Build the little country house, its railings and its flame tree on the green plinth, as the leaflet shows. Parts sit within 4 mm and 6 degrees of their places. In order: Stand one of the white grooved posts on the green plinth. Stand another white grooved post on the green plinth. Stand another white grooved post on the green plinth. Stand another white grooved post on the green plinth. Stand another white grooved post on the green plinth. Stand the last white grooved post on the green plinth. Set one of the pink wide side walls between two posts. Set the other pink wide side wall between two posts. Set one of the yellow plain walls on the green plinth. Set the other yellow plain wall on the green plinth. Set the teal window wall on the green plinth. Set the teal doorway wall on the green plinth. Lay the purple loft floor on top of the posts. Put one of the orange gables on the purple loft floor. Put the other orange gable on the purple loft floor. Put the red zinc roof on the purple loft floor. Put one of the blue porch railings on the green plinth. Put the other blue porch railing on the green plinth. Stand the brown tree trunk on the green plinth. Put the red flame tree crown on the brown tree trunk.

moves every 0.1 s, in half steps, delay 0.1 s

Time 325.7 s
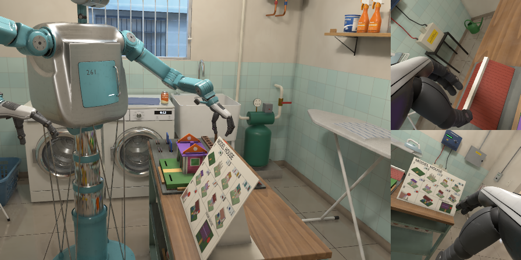C516 R381577496533592521594470482096t515488623i521606624m504606625e307487518 L535606626498600500404498529038t515479624i524427626m506427625e471555694

L550502473500462497500
L549502476500462497500
L549504476500462497500
L548508474500464497500
L544512475500466497500
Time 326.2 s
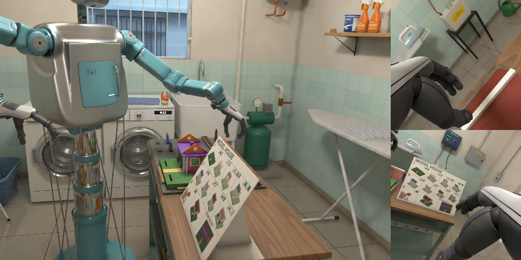C516 R381577496533592521594470482096t515488623i521606624m504606625e307487518 L549607620499600500400499493038t515479624i524427626m506427625e475553672

L536514481500472497500
L520508490500484497500
hold
hold
hold
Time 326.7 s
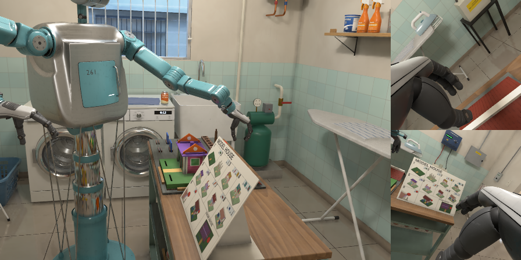C516 R381576496533592521594470482096t515488623i521606624m504606625e307487518 L554608617500600500402500480038t515479624i524427626m506427625e475549661

L500502500
R500510500e500508500 L500510500e500510497
R500524500e502522499 L500526500e495530494
R500538500e503536498 L500542500501500502500e493548490
R502550499e503546498 L500552500e493556490
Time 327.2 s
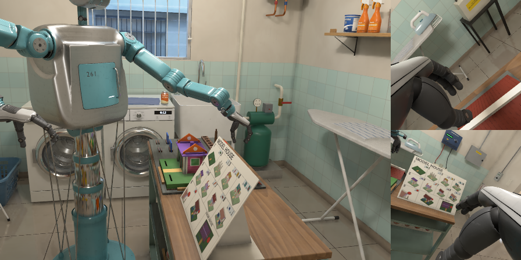C516 R381580496533592521594470482096t515488623i521606624m504606625e308489517 L554612617500600500402500480038t515479624i524427626m506427625e475552660

R502548499e503546498 L502550499e495556494
R500548500e503544498 L502546499e495556496
R500542500e504540499 L500542500e496556498
R500542500e503540498 L500544500e496556498
R500542500e504538499 L500542500e496556498
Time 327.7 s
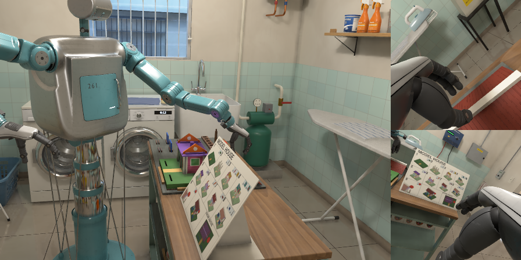C516 R381594496533592521594470482096t515488623i521606624m504606625e309503517 L554626617500600500402500480038t515479624i524427626m506427625e473570658

R500540500e504538499 L500540500e494558499
R500532500e504532502 L500532500e494558499
R498522501e502520503 L500520500e493548498
R500508500 Le494524495
R500500500
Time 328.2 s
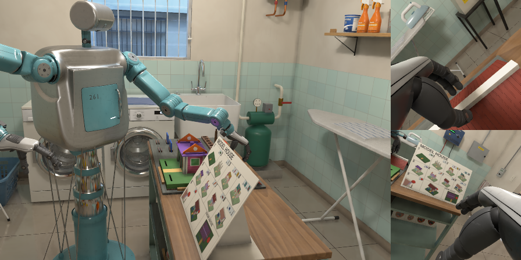C516 R381602496534592521594470482096t515488623i521606624m504606625e310510517 L554633617500600500402500480038t515479624i524427626m506427625e472582658

hold
hold
hold
L500510500499500498500t500496500i500506500m500504500
L500516500t500495500
L500522500i500506499m500505500
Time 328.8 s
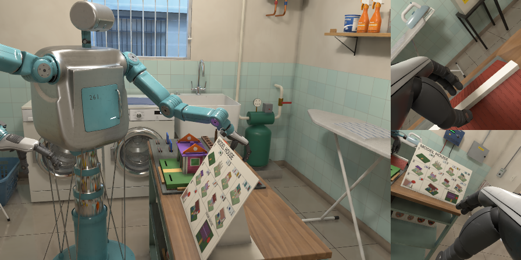C516 R381601496534592521594470482096t515488623i521606624m504606625e310510517 L554635617500600500402500480034t515478624i524429626m506428625e471583657

L500520500t500496500i500506499m500505500
L500516500t500496500i500506500m500505500
L500512500i500504500m500505500
Lt500496500i500504500m500505500
Lt500496500i500505500m500505500
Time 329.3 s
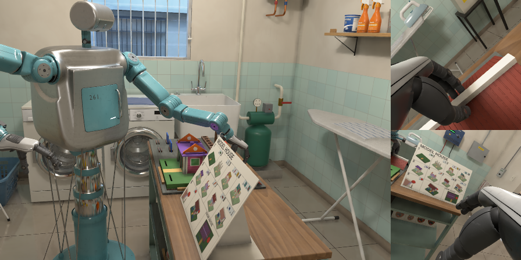C516 R381601496533592521594470482096t515488623i521606624m504606625e310510517 L554639617500600500402500480020t515472624i524437625m506436625e471583657

Lt500496500m500505500
L500502500t500496500i500505500m500505500
Lt500496500i500499500m500505500
Lt499500500i499501500m500501500
Lt500493497i499504498m500503498
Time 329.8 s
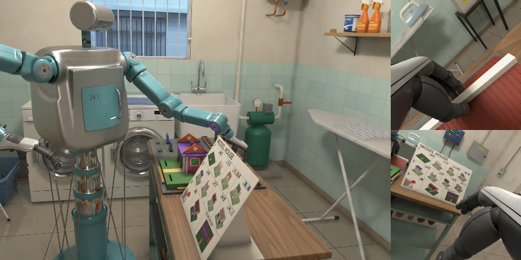C516 R381601496533592521594470482096t515488623i521606624m504606625e310510517 L554639617500600500402500480012t515468625i524441626m507442626e471583657

Lt501485495i498508497m499506496
Lt502481493i498510496m499509495
Lm499508496
L500498500i499509497
R500490500e498492501 L500488500e496490495
R500476500e497478502 L500474500e494474492
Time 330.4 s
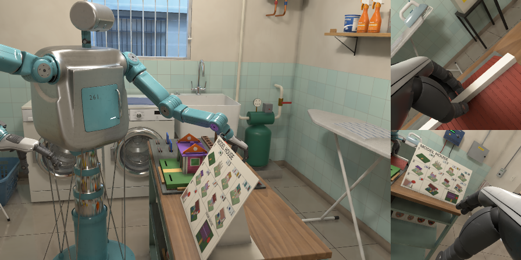C516 R381601496533592521594470482096t515488623i521606624m504606625e310510517 L554639617500600500402500480009t515466624i524442625m506442625e471583657

R498460501e495464504 L500458500e493458490
R498450501e495456504 L500446500e493454490
R500448500e496452505 L500446500e494454492
R500456500e497460502 L500456500e495454494
R500462500e496464501 L500462500e496454495
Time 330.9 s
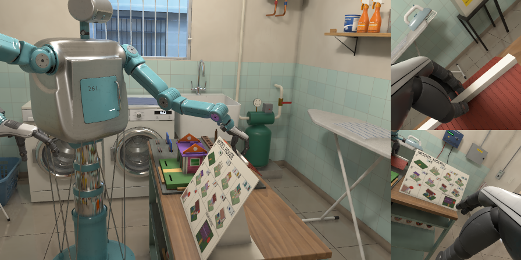C516 R381589496533592521594470482096t515488623i521606624m504606625e309500518 L554627617500600500402500480009t515466624i524443625m506442625e469573654

R500464500e497466500 L500464500e496454495
R500464500e497466500 L500462500e496454495
R500464500e497466500 L500462500e495454494
R500464500e497466500 L499464498e497454492
R500472500e496472498 L499472498e497452492
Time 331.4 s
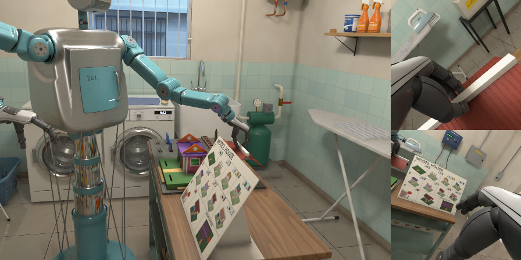C516 R381579496533592521594470482096t515488623i521606624m504606625e308491518 L554617617500600500402500480009t515466624i524443625m506442625e469561653

R500486500e498484497 Le500464493
hold
L500500500
hold
hold
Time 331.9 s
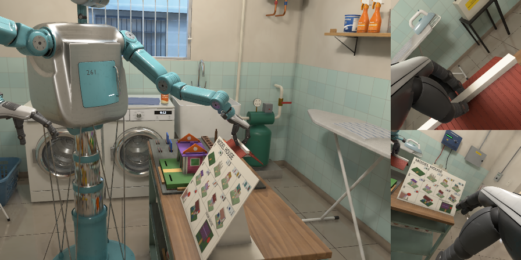C516 R381577496533592521594470482096t515488623i521606624m504606625e307487518 L554614617500600500402500480009t515466624i524443625m506442625e468554651

L497478502
L490458503
L468448507
L442446513e466554545
L420446517500500500500e469554565
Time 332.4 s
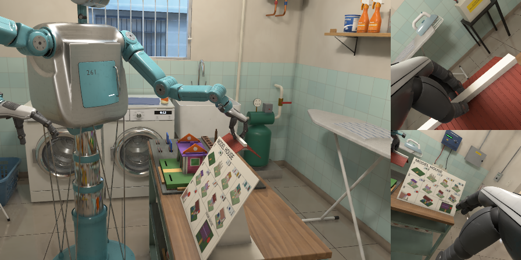C516 R381576496533592521594470482096t515488623i521606624m504606625e307487518 L549605618501600499402500480009t515466624i524443625m506442625e465559654

L406450517500500500500e466548565
L399458518500500500500e460544550
L397460519
L395466520
L395470520501500502500
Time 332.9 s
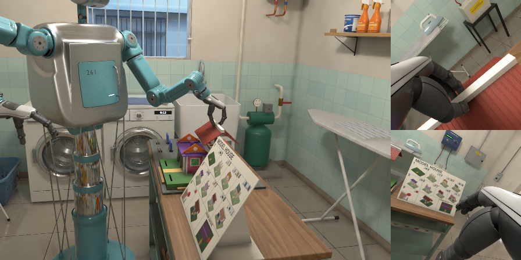C516 R381576496534592521594470482096t515488623i521606624m504606625e307487518 L521592623502600499402502480009t515466624i524443625m506442625e452574671

L400482519
L407498516
L431520511501500502500
L456540508
L478548504
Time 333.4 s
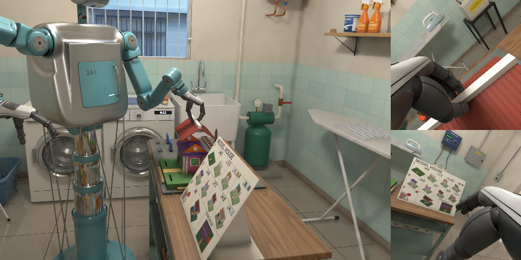C516 R381576496534592521594470482096t515488623i521606624m504606625e307487518 L501593627503600499402502481009t515466624i524443625m506442625e442580676

L493546500
L500544500e487504517
L500538500
L500524500
hold
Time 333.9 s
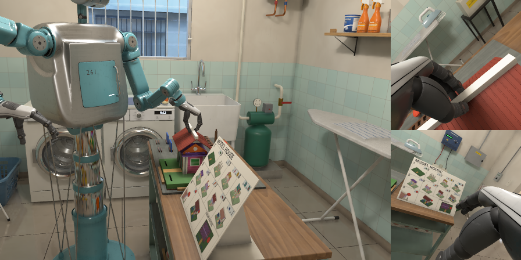C516 R381576496533592521594470482096t515488623i521606624m504606625e307487518 L499604628502600500402502480009t515466624i524443625m506442625e436582680

hold
hold
L500506500499502498500
L501512502
L501514502
L502514499
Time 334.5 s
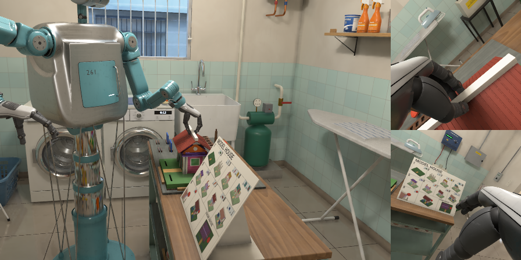C516 R381576496533592521594470482096t515488623i521606624m504606625e307487518 L499606627502600499402502481009t515466624i524443625m506442625e435582681

L500514500
L500514500
L500510500
L500506500
L500504500
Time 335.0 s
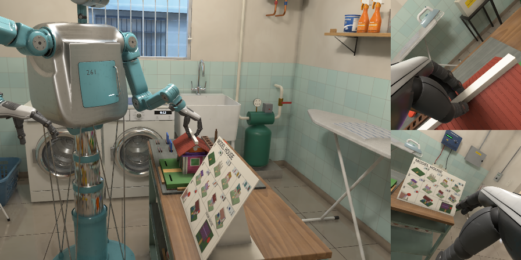C516 R381576496533592521594470482096t515488623i521606624m504606625e307487518 L499610627503600499402502481009t515466624i524443625m506442625e434583682

hold
Li498510496
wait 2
Lt502487496i498507498m500506498
L500498500t501496499i499502499m500502499
Lt500501500i500499500m500499500
L500498500t500501500m500499500
Lt500501500i500498500m500498500
Lt500502500i500498500m500498500
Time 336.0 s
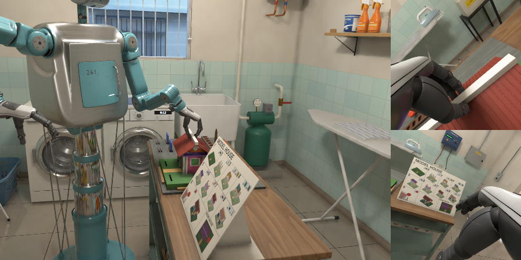C516 R381576496533592521594470482096t515488623i521606624m504606625e307487518 L499610627503600499402502481013t515469624i524440625m506440625e434583682

Lt500506500i500493500m500494500
Lt500506500i500493500m500493500
Lt500503500
L500498500
L500482500
L500464500
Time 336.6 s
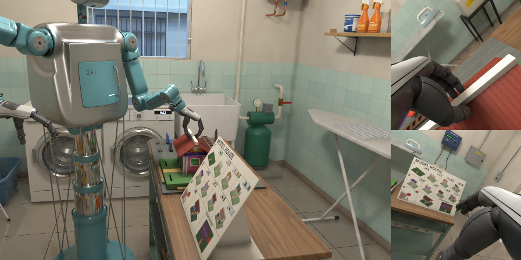C516 R381576496533592521594470482096t515488623i521606624m504606625e307487518 L499609628502600499402502481025t515473624i524433625m506433625e434583682

L498454501498502501500
L500454503
L500470503
hold
hold
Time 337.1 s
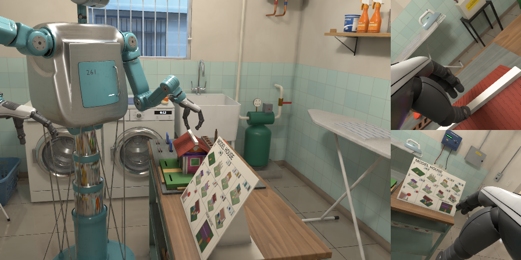C516 R381576496534592521594470482096t515488623i521606624m504606625e307487518 L499600628502600498402502482025t515473624i524433625m506433625e437582680

hold
Lt500502501i500498501
Lt500509502i499488502m499507496
Lt500523502i496475502m499519478
Lt500531500i493468499m499521462
Lt501527498i494475497m499513460
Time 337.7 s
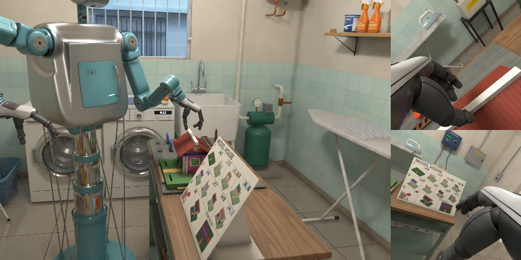C516 R381576496533592521594470482096t515488623i521606624m504606625e307487518 L499600628502600498402502482048t515494627i521409628m505451604e437582680

Lt500519496i495485496m500505475
Li498494498
Li498497499m501501493
hold
hold
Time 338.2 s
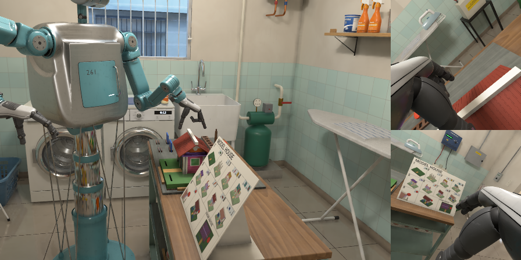C516 R381576496533592521594470482096t515488623i521606624m504606625e307487518 L499600628502600498402502482072t515512623i516395624m506456576e437582680

hold
L501504529502510499500t500493502i500503501
L500508560503522498500i500505502e491494582
L495516584503532498500i499505501e481486616
L487522594503536498500t500494501i500503501
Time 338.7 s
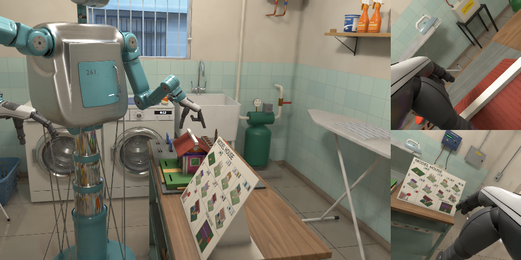C516 R381576496534592521594470482096t515488623i521606624m504606625e307487518 L499602639503600500400503496063t515506624i515400625m506456574e434580695

R500500500 L483524597503536498500t500489502i500508502m500500498
L479524595503538498500t500499500i500502500m500501500
L476526595504538499500t500496501i500507501m500500499
L473528595504538499500t500492501i500510501m500500497
L469530593503538498500t500504499i500496499m500500501
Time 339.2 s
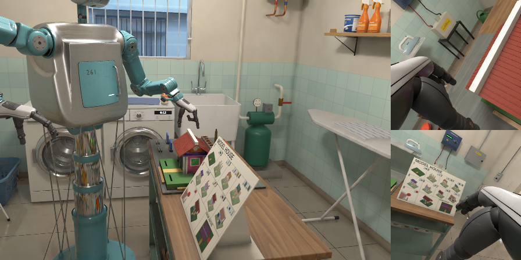C516 R381576496534592521594470482096t515488623i521606624m504606625e307487518 L494608662505600502404504528054t515500626i515407627m506456573e425569724

L465530591503536498500
L464530589503536498500
L464530589504536499500
L467524577504532499500
L470522564503528498500e497428530
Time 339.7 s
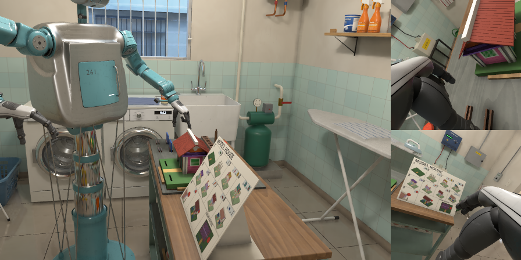C516 R381576496534592521594470482096t515488623i521606624m504606625e307487518 L484616686507600503419504559060t515505624i515402626m506457574e415543746

L471522559502526499500e478462514
L473520557503524500500e454496502
L476518555504522499500e446512495
L474518552503522498500e451514491
L472522556502526499500e457514489
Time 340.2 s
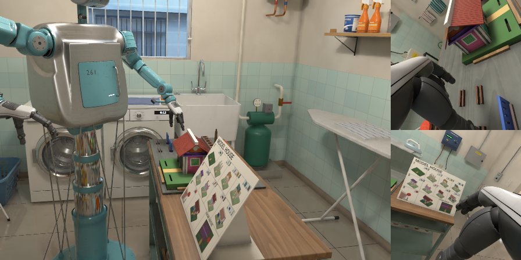C516 R381576496534592521594470482096t515488623i521606624m504606625e307487518 L476621703510599504436503577061t515505624i515402626m506457574e405535749

L469526565504530499500e454528482
L468526574503532498500e450544472
L463530582503536498500e457554465
L463532585503538498500e474558462
L465534583504538499500e494556465
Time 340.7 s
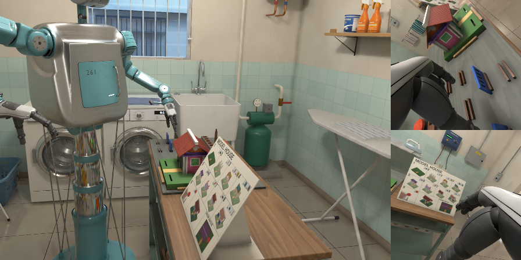C516 R381576496534592521594470482096t515488623i521606624m504606625e307487518 L467629724513599503462503593061t515505624i515402626m506457574e394547742

L469538575504532499500e515540479
L479538553504522499500e524522492
L490532530504514499500e523512498
L497518512e514506499
Le506502501
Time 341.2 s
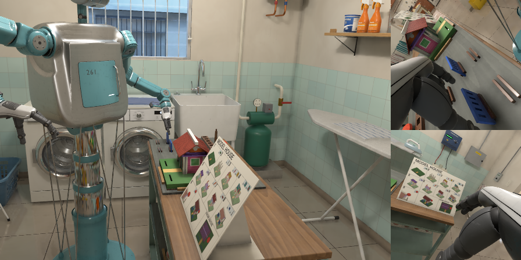C516 R381576496534592521594470482096t515488623i521606624m504606625e307487518 L463637736515599502480501598061t515505624i515402626m506457574e398554738

hold
L500500500501500502500
hold
L500504500t500496500i500503500
L498512501t500495500i500505500
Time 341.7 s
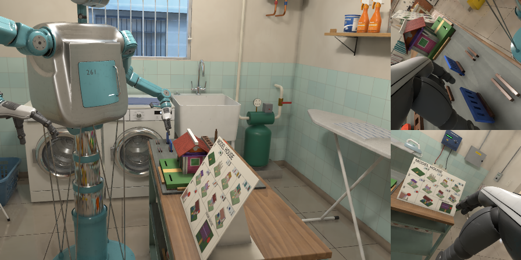C516 R381576496533592521594470482096t515488623i521606624m504606625e307487518 L463637736514599503480500598061t515505624i515402626m506457574e398553738

L498522501
L499526498t500496500i500504500
L499526498t500496500i500504500
L500522500t500496500i500504500
L500514500t500496500i500504500
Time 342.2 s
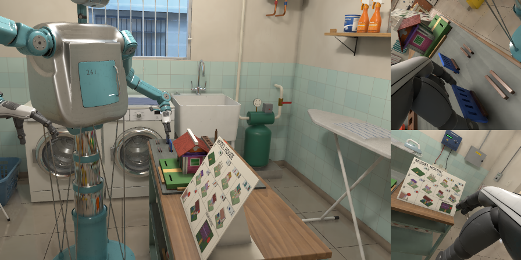C516 R381576496533592521594470482096t515488623i521606624m504606625e307487518 L462644736514599502480500598049t515497624i515410626m506457574e400557736

L500506500501500502500t500496500i500504500
Lt500496500i500504500
Lt500501500i500499500
Lt500496500i500504500m500500499
Lt500491500i500509500m500500497
Lt501487500i501512500
Lm500500497
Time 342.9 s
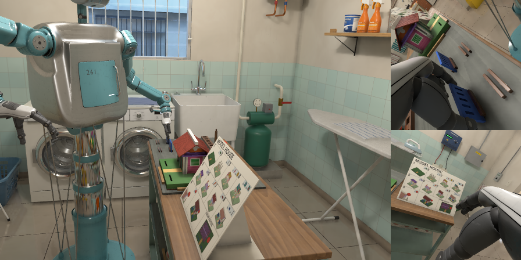C516 R381576496533592521594470482096t515488623i521606624m504606625e307487518 L462644736513599503480500598044t515494624i515413625m506456572e401557736

Lt501487500i501512500m500500497
Lm500500497
Lm500500497
L500496500m500500497
L500480500
L499464496m500500497
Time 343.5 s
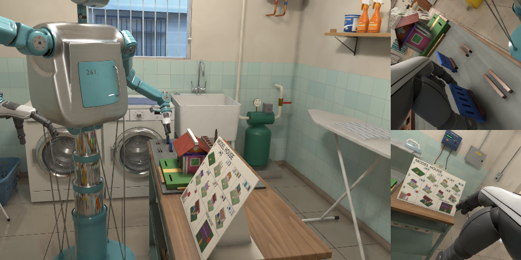C516 R381576496533592521594470482096t515488623i521606624m504606625e307487518 L462644736513599503480500598043t515493625i515413626m506456567e400556737

L496462478
L494468455m500500497
L491476427
L490482406
L494486395m500499499
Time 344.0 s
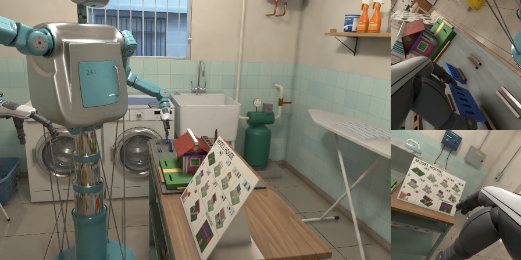C516 R381576496533592521594470482096t515488623i521606624m504606625e307487518 L461635724513599503480499598043t515493625i515413626m506456563e391553737

L498488392
L500490393
L503490393
L508492392
L509492391
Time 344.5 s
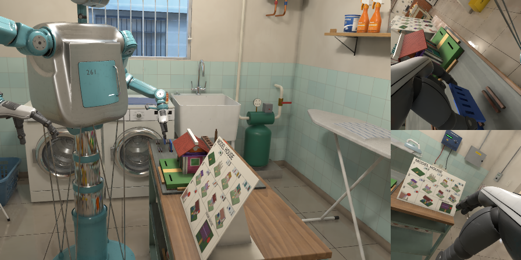C516 R381576496533592521594470482096t515488623i521606624m504606625e307487518 L460632698513599504480499598044t515493625i515413626m506455563e389555734

L512492392
L513492393
L515494392
L518494393e526556438
L519494394e529556431
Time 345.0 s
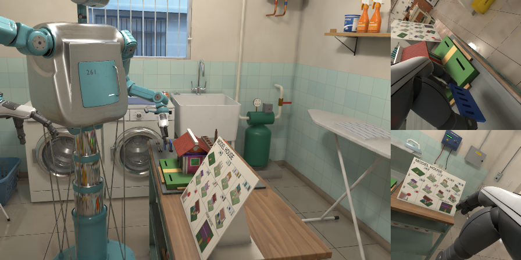C516 R381576496533592521594470482096t515488623i521606624m504606625e307487518 L464631668513599503480499598044t515493625i515413626m506455563e395567725

L519494394e532552429
L519496394e534546425
L520496393e541538427
L520496393e554530438
L520496393e566522448
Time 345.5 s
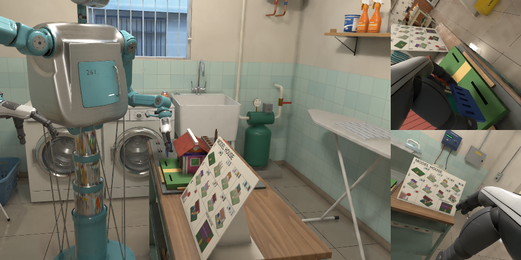C516 R381576496533592521594470482096t515488623i521606624m504606625e307487518 L470629637513599503480500598044t515493625i515413626m506455563e408582702

L519498394e568516447
L519500394e566512441
L518502393e566506438
L514506395e572498442
L513510403e564494442
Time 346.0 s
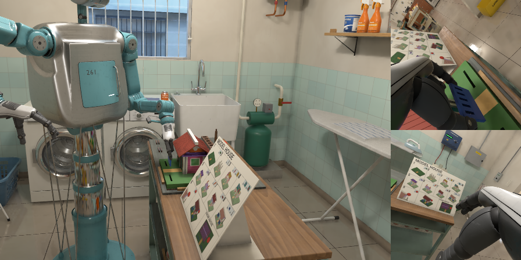C516 R381576496533592521594470482096t515488623i521606624m504606625e307487518 L474629611513599504480499598044t515493625i515413626m506455563e422584690

L509516418e555490450
L505524446e543490471
L504526475e527492490
L501518492e512496499
hold
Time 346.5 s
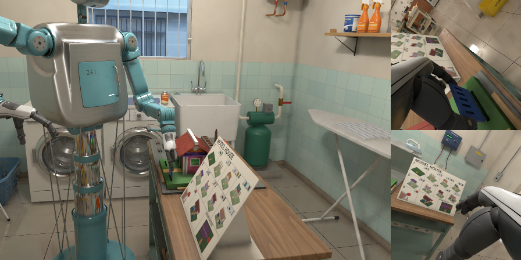C516 R381576496533592521594470482096t515488623i521606624m504606625e307487518 L477635592513599504480499598044t515493625i515413626m506455563e436582679

hold
L498506501
L500512503
L500512503
L498508501
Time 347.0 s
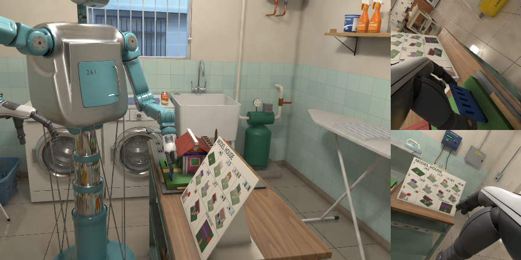C516 R381576496533592521594470482096t515488623i521606624m504606625e307487518 L477636592513599503480500598044t515493625i515413626m506455563e436582679

L500508500
L500508500
hold
hold
hold
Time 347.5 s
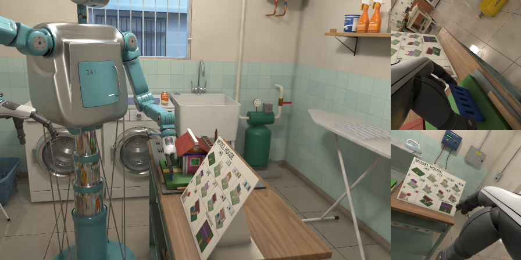C516 R381576496533592521594470482096t515488623i521606624m504606625e307487518 L477638592513599503480500598044t515493625i515413626m506455563e436582679

L500512500
L500524500
L500524500
L500516500
L500508500
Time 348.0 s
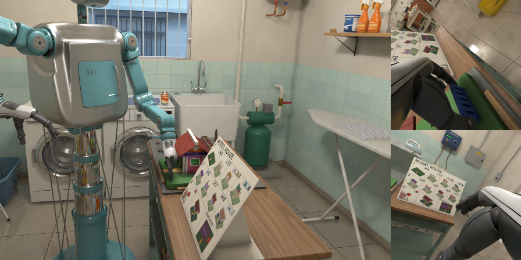C516 R381576496533592521594470482096t515488623i521606624m504606625e307487518 L477642592513599503480500598044t515493625i515413626m506455563e436582678

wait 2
Lt500494500i500507500
Lt500501500i500501500
Li500499500
Lt500501500i500498500
Lt500502500i500498500
Lt500503500i500497500
Lt500506500i500494500m500501504
Lm500502507
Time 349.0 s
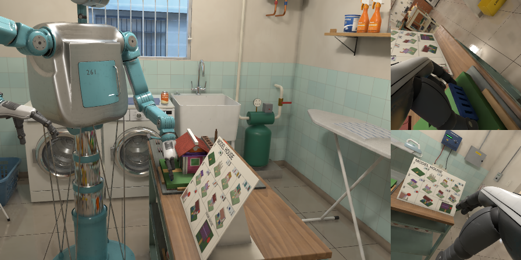C516 R381576496533592521594470482096t515488623i521606624m504606625e307487518 L477643592513599503480500598051t515497625i515408626m506456563e435582678

Lt500504500m500501509
hold
Lm500499505
L500498500
hold
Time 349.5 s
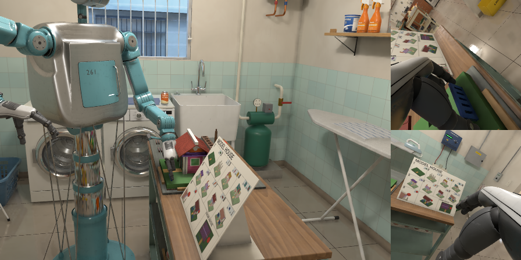C516 R381576496533592521594470482096t515488623i521606624m504606625e307487518 L477643592513599503480500598056t515501625i515405625m506457573e436582678

hold
hold
Le489504496
Le473508487
Le462510479
Le458508474
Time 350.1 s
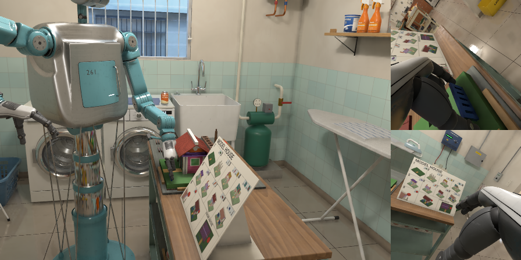C516 R381576496533592521594470482096t515488623i521606624m504606625e307487518 L477643592513599503480500598056t515502625i515405625m506456574e433583677

L498494501t500503500i500497500e467506479
L500478500e493502498
L501462502e515498516
L501454504t500501500e522496523
L497454517e511498529
